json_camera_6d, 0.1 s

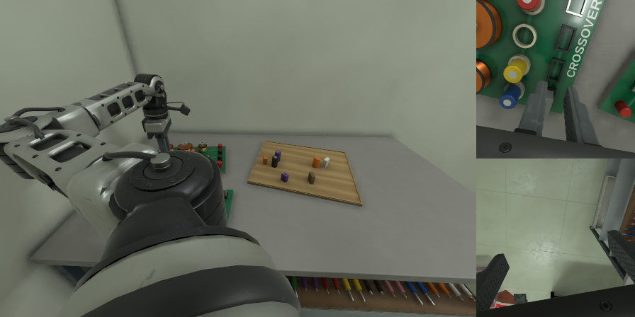R 358 126 -130, 0 83 55, -31 -52 79, 110. L -244 -26 626, -1 83 55, 11 55 -83, 20. Base. Head 72 33. Camera 408, 0 -84 -55
{"right": {"position": [0.358, 0.126, -0.130], "rotation": [-0.950, 0.172, -0.259, -0.311, -0.523, 0.794], "gripper": 0.110}, "left": {"position": [-0.244, -0.026, 0.626], "rotation": [0.994, -0.056, 0.094, 0.109, 0.551, -0.827], "gripper": 0.020}, "base": [0.000, 0.000, 0.000], "head": [1.256, 0.582]}

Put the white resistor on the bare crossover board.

{"right": {"position": [0.358, 0.126, -0.130], "rotation": [-0.951, 0.171, -0.259, -0.310, -0.523, 0.794], "gripper": 0.110}, "left": {"position": [-0.181, -0.028, 0.628], "rotation": [0.983, -0.097, 0.154, 0.182, 0.545, -0.818], "gripper": 0.020}, "base": [0.000, 0.000, 0.000], "head": [1.255, 0.583]}
